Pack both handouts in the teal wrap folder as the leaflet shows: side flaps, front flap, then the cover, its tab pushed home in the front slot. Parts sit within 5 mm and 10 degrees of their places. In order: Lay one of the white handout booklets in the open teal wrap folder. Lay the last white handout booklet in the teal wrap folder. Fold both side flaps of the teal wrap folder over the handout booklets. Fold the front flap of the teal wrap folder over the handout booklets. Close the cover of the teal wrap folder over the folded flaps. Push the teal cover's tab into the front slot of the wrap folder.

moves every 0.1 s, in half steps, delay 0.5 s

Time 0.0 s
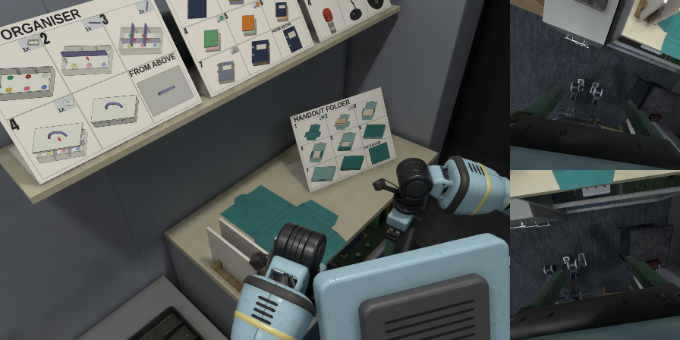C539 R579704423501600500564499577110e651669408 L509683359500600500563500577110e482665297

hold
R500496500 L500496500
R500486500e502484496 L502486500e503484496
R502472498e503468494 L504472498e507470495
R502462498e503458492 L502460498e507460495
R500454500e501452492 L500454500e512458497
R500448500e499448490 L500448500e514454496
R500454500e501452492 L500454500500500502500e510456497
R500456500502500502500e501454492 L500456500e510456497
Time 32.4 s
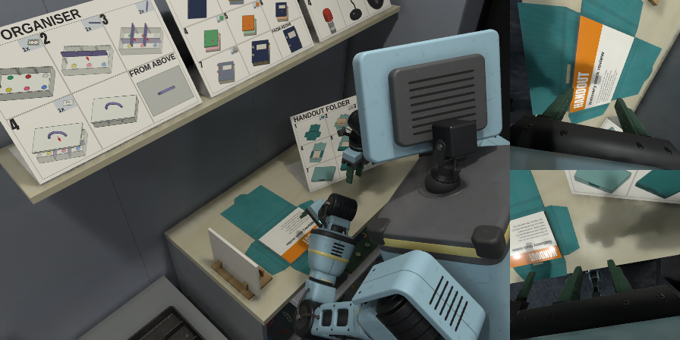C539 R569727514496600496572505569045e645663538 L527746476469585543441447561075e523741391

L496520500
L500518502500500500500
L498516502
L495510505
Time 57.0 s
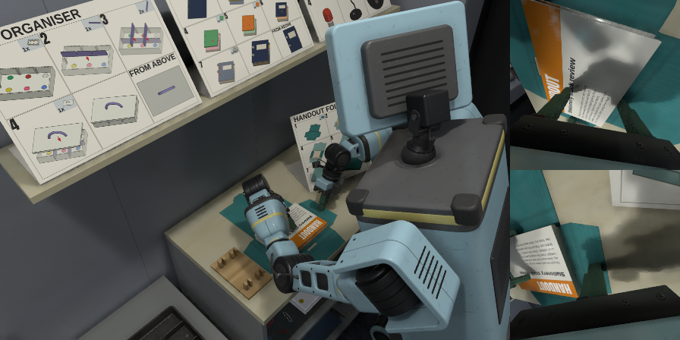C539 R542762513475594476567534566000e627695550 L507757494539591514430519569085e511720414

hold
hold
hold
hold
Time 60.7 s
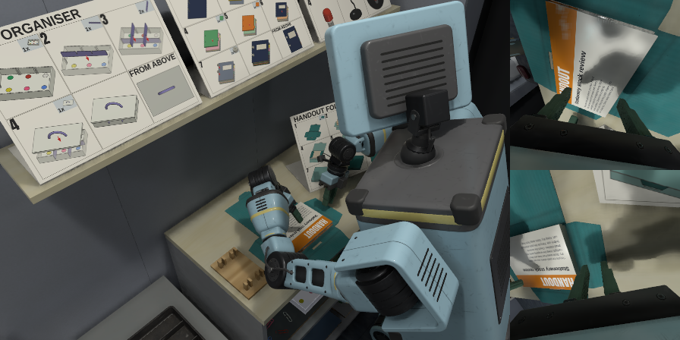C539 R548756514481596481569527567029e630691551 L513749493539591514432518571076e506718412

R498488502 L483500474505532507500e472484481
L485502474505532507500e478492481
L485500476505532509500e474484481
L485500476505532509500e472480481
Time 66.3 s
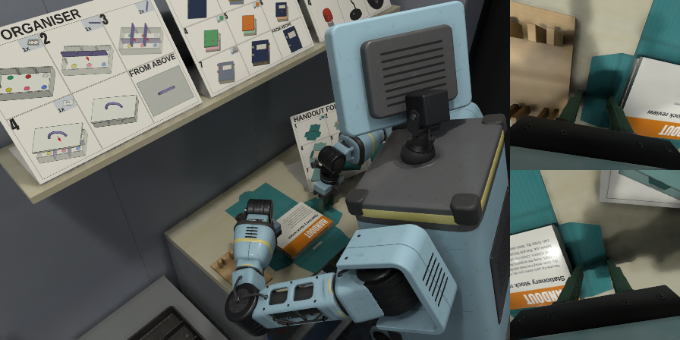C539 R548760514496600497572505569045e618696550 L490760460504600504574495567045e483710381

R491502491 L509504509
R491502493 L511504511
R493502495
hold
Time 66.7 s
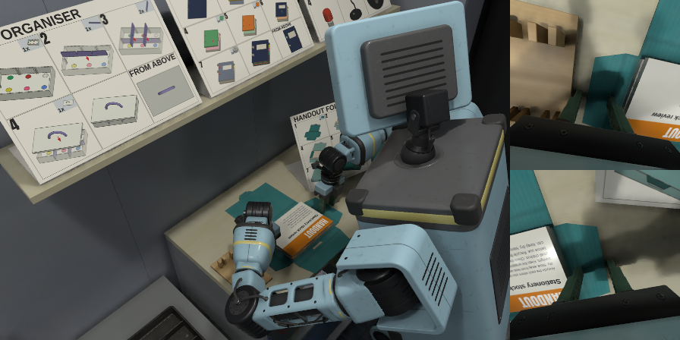C539 R548762514496600496572505569045e619696550 L490762460504600504574495567045e483711381

R496498497 L507500505
R496496497 L507498505
R496492497e496492502 L507494505
R496492497 L507492505
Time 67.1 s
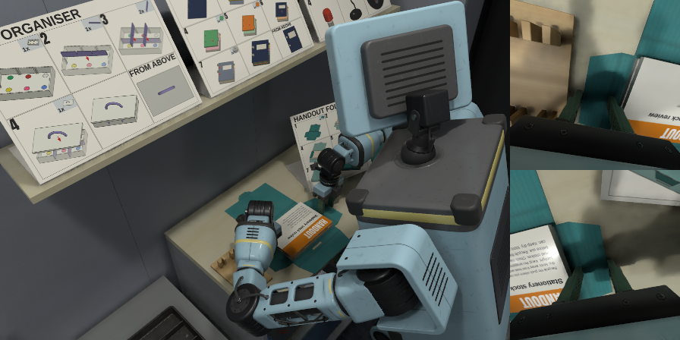C539 R547762513496600497572505569046e617697549 L491762461503600503573495568046e483711382

R496492497 L504492503
R496492497 L504492503
R496492497 L504492503
R496492497 L505492505
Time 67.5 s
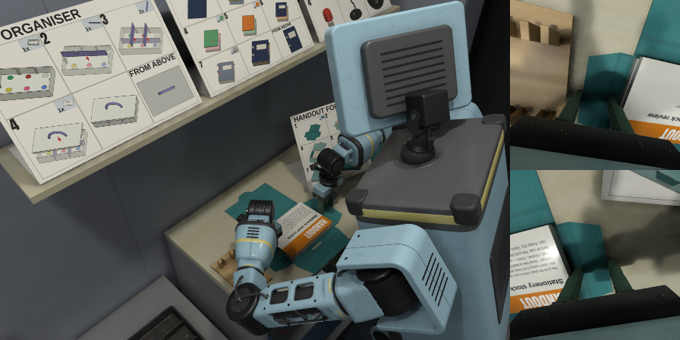C539 R547762513497600497573504569046e616697549 L491762461503600503573496568046e483711383

R495486495 L507488507
R493480491 L509480509
R486472488 L516470512
R482466484 L520466516
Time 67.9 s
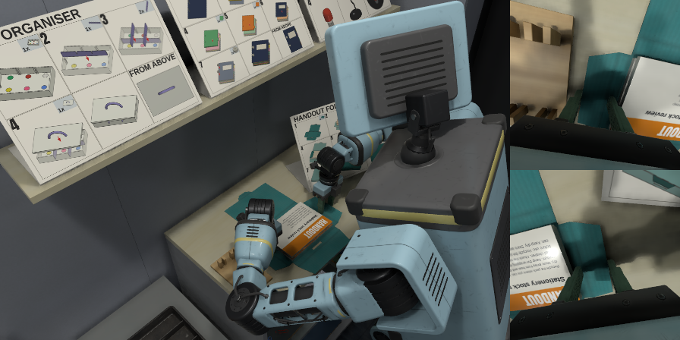C539 R547760513497600497572504569046e616696550 L491760461503600503573496568046e483710383

R482470482496500502500 L520470518503500496500
R484478484495500505500 L518478516505500493500
R484482486495500507500 L516482514505500493500
R484482486493500507500 L516482516505500493500
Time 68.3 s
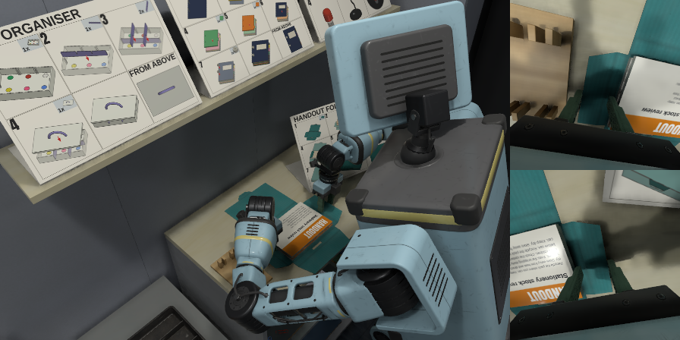C539 R546758512497600497573504569046e615695550 L492758462503600503573496568046e483709383

R478480481487500512500 L521482522511500489500
R471480473484500518500 L527482527518500484500e502504496
R470488469481500522500 L532488528522500479500
R470496471479500523500 L532496528521500477500
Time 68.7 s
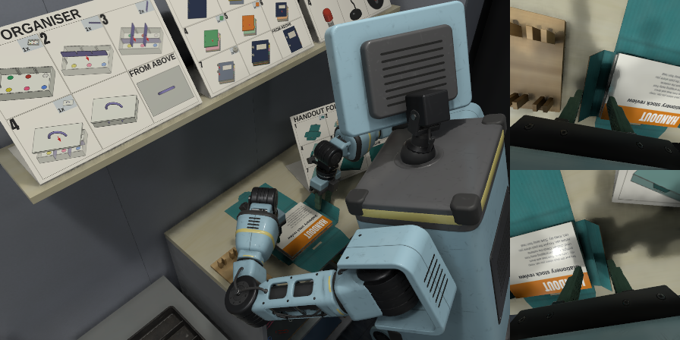C539 R543752509495600495573507569045e612694550 L495751465505600505573493568045e483708386

R473504473479500523500 L529504527519500478500
R477508479480500520500 L525508521518500480500
R486508488487500512500 L514506512512500486500
hold
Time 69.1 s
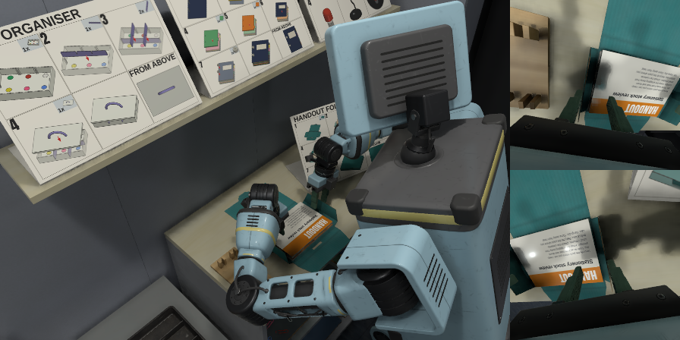C539 R538747505487598487571519568045e612695550 L500747469514598513572481567045e483709387

hold
hold
hold
R498506496493500507500 L500506504505496493500
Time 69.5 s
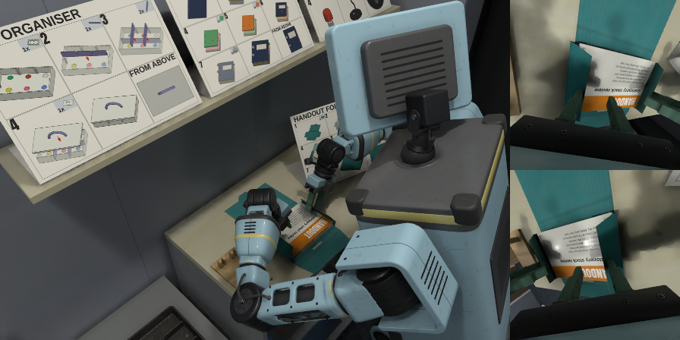C539 R532748499471592473566540563045e617697549 L506748475529592527567460562045e486713384

R495510493488500514500e522500501 L503512508513494488500
R495516493491500509500 L503516508509496491500
R495518495 L505518505503498496500
R496518497 L505516505
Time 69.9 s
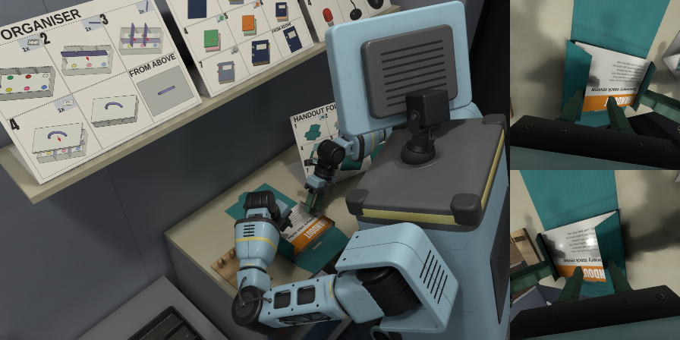C539 R532748499470591471566542562045e617698549 L506748475531590529567457561045e486714384

R498516498 L502516504
R500514500500500500500 L500512502
R500512500 L500510500
R500510498 L502508502
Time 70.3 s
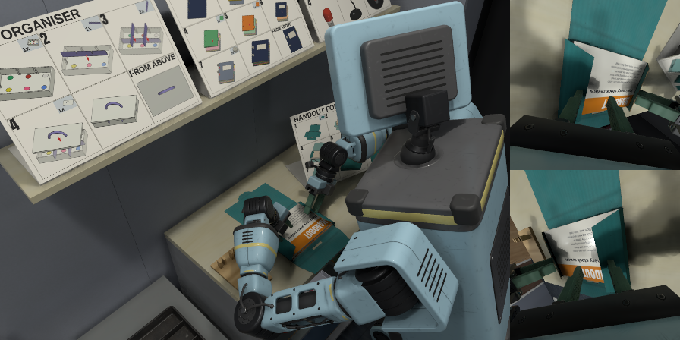C539 R531750498464587466563550560045e620698549 L507750476535587534562451561045e488717381

R500504498 L502508504
R504484503 L500510502
R509464509 L498510498
R507470509 L498510498
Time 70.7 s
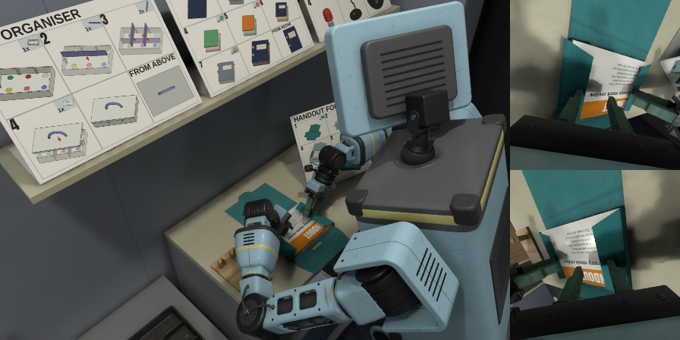C539 R530753497464587465563550560045e619700548 L507753477536587535562450561045e489718381

hold
R498498502
hold
R502496502502500498505
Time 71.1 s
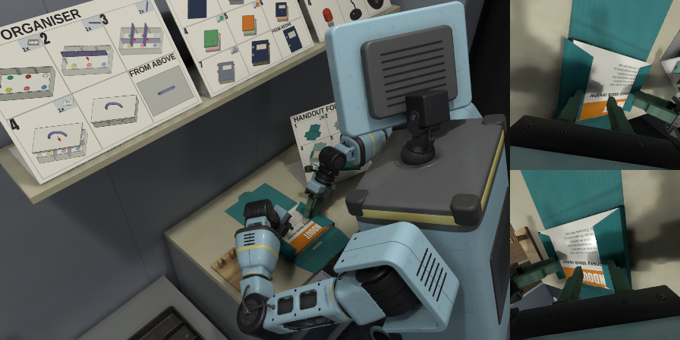C539 R530752497464587466563550560045e620699549 L508753477536587535562450561044e489719382

R519484504511500491500
R539470505520500481500
R547460506523500475500
R545462505523498475500
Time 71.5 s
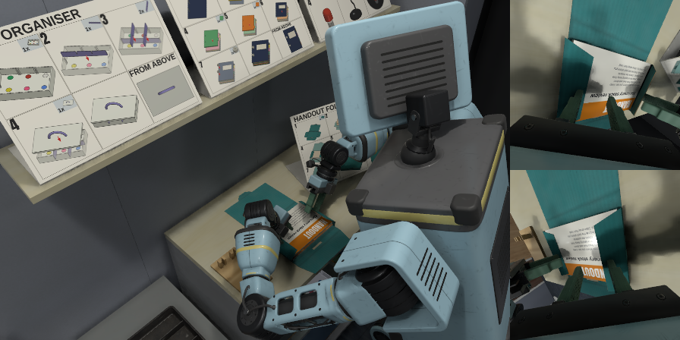C539 R532749498464587466563550560045e621697549 L508754477536586535562450561044e489719381

R530480494516486486500
R516498482511472495500
R509506475508466497500
R507506475508464499500
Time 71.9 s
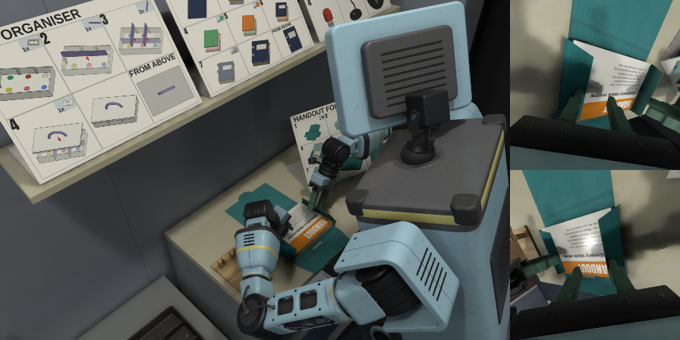C539 R536745499470591472566541563050e620695550 L508754477536586535562450561044e489719381

R505506477508464499500
R505506477508466499500e475498497
R505506477508466501500
R505506477508466501500
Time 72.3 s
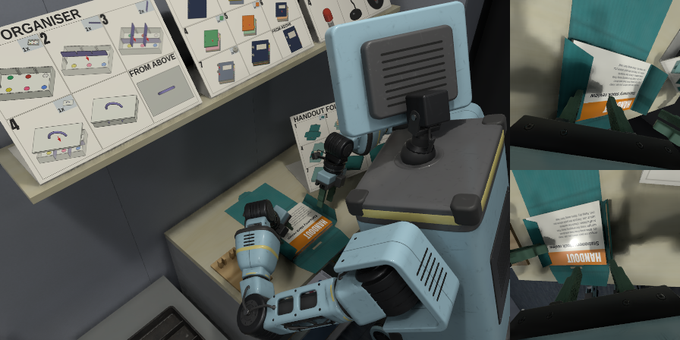C539 R543740498483597483563524574050e615693551 L508754477536586535562450560044e489719381

R507508475506466499500
R507506475506466499500
R505504477508466499500
R505506477508466499500
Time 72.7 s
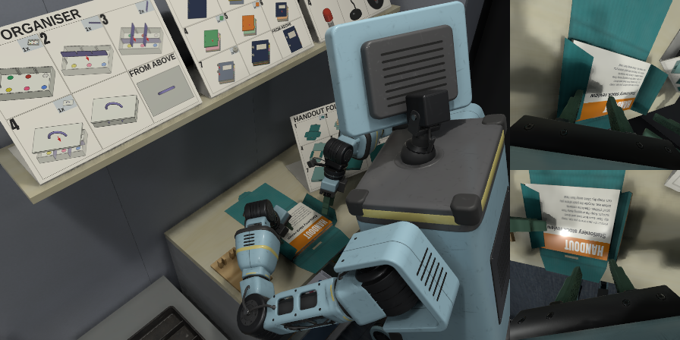C539 R545741492488598484541519589050e610693550 L508754477536586535562450560044e489719381

R505506477508466501500
R505506477508466501500
R505506477508466499500
R505506477506466499500
